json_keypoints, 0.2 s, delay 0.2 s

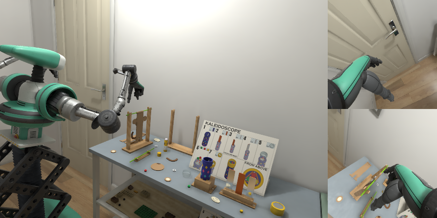R 450 -372 351, -3 3 -100, 97 22 -2, 72, tips 15 -12 123, 15 106 124, 6 44 75, -10 40 66, -21 39 60. L 381 461 380, 0 0 -100, -100 0 0, 96, tips 15 12 123, 21 -106 124, 4 -106 125, -13 -107 122, -28 -104 102. Base. Camera -541 -1252 677, 80 53 -27, 57 -82 8
{"right": {"points": [453.6, -375.1, 470.4, 405.4, -382.3, 351.5, 495.1, -361.7, 349.5], "thumb": [15.1, -12.3, 123.0], "index": [15.4, 105.5, 123.8], "middle": [5.9, 43.9, 74.7], "ring": [-10.1, 40.2, 66.4], "little": [-21.1, 39.3, 59.6]}, "left": {"points": [380.7, 461.3, 499.6, 322.6, 461.2, 379.6, 438.6, 461.1, 379.5], "thumb": [15.0, 12.0, 123.1], "index": [21.1, -105.7, 124.2], "middle": [4.0, -106.2, 125.3], "ring": [-12.6, -106.9, 121.5], "little": [-28.2, -104.4, 102.2]}, "base": [0.0, 0.0, 0.000]}

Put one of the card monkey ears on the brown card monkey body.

{"right": {"points": [422.7, -400.1, 461.4, 369.1, -408.3, 345.0, 460.1, -400.1, 338.5], "thumb": [14.9, -12.0, 123.1], "index": [15.7, 105.6, 124.2], "middle": [5.8, 43.0, 75.2], "ring": [-10.2, 40.2, 66.6], "little": [-20.8, 39.3, 59.6]}, "left": {"points": [380.6, 461.6, 499.6, 322.6, 461.6, 379.6, 438.6, 461.6, 379.6]}, "base": [0.0, -0.1, 0.000]}
